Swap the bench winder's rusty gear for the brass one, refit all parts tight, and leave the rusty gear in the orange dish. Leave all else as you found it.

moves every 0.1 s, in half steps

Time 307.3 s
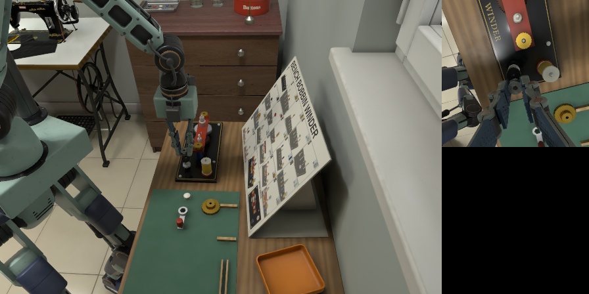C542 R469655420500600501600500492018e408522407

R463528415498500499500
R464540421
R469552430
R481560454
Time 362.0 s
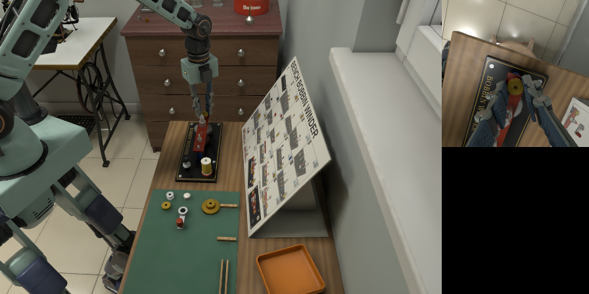C542 R480661473500600500581500559024e428539424

R500500500500390500500
R500500500500390500500
R500500500500390500500
R500500500499390502500
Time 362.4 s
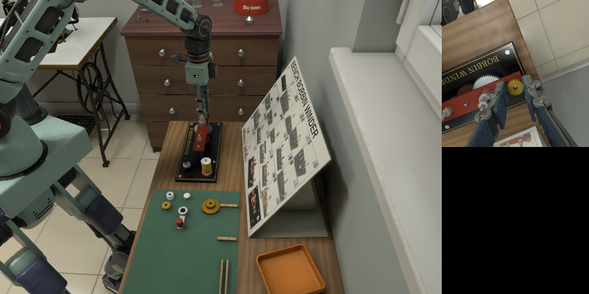C542 R480661473500600500511500599024e432541419

R500500500499390502500e525518468
R500500500500388500500
R500500500500390500500
R500500500500390500500
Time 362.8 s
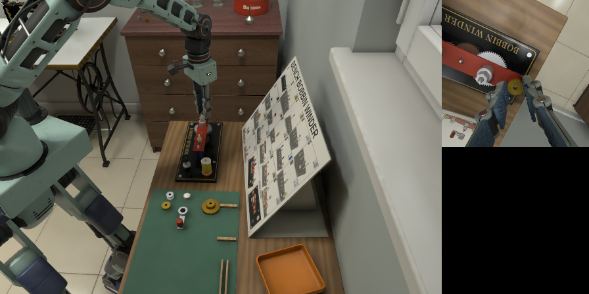C542 R480661472500600500433500575024e436544412

R500500500500390500500
R500500500500390500500
R500500500500392500500
R500500500500390500500e524526472
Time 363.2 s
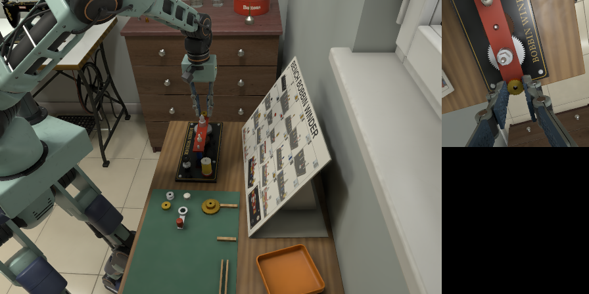C542 R480661472500600500400500501024e441548406

R499500502500390500500
R499500502500390500500
R499500502500388500500
R500500500500390500500
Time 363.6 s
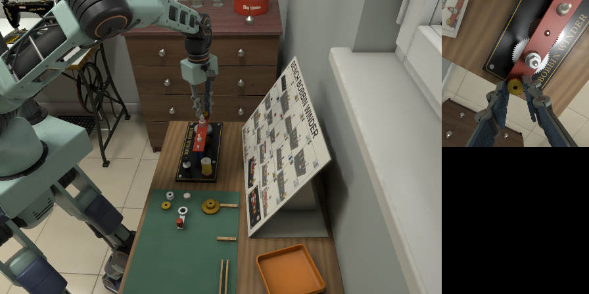C542 R480661472501600500432501427024e445553401

R500500500500390500500e520532474
R500500500499390502500
R500500500499392502500
R500500500500408500500
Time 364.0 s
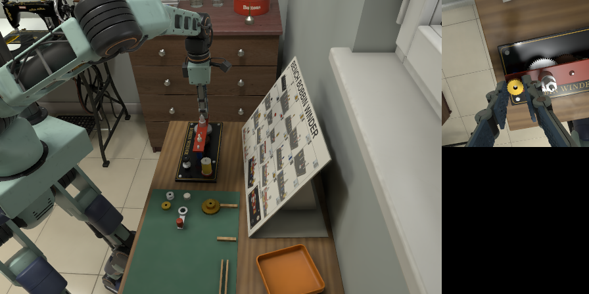C542 R480661473500600500508500400024e449559396

R500500500500426500510
R500500500500456500505
hold
hold
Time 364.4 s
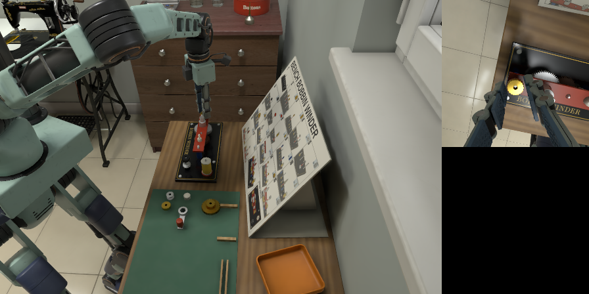C542 R480661473501600501542500409029e450562395

hold
hold
R500500500500546500500e497494505
R500502500500592500500
R499500502500606500500
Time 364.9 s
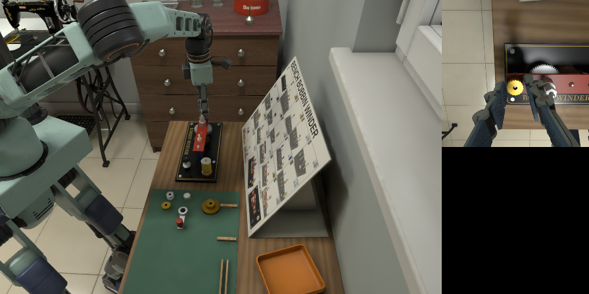C542 R480661473500600500509500400029e449560396

R497498501500608500500
R500500500500608500500
R500500500500608500500e486478518
R500500500500608500500
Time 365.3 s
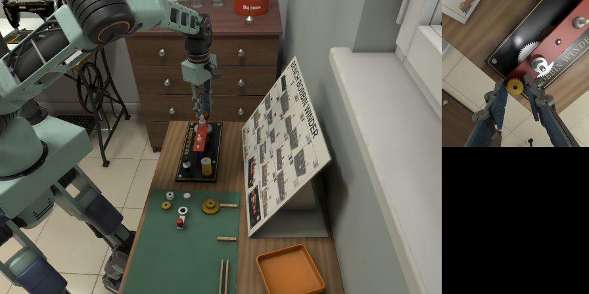C542 R480661473501600500434500425029e445554401

R500500500500610500500
R500500500500608500500
R500500500500608500500
R500500500500606500500
